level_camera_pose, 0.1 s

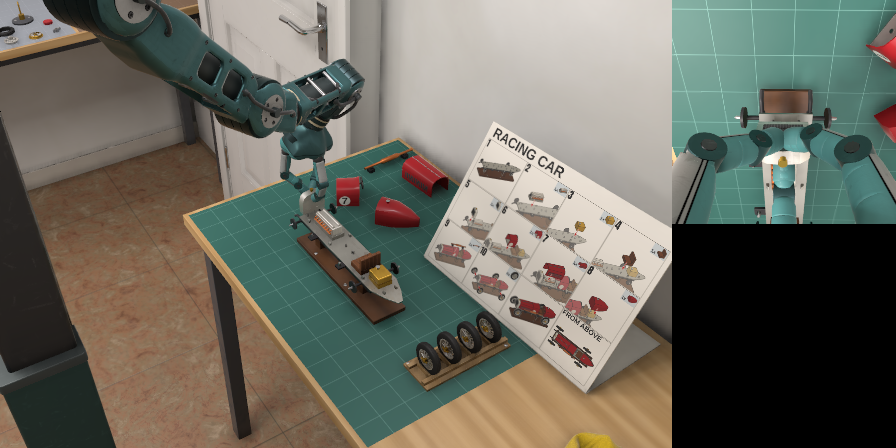R -66 876 1210, 1 100 -4, 100 -1 4, 8, tips 0 -8 149, 6 3 150, -19 11 152. Base. Camera 997, -1 62 78, 100 2 0
R483719553501600496600499504008t500500500i500500500m500500500 B500500500

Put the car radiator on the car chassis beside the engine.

R483719552502600496600499504000t500507496i486492490m518490490
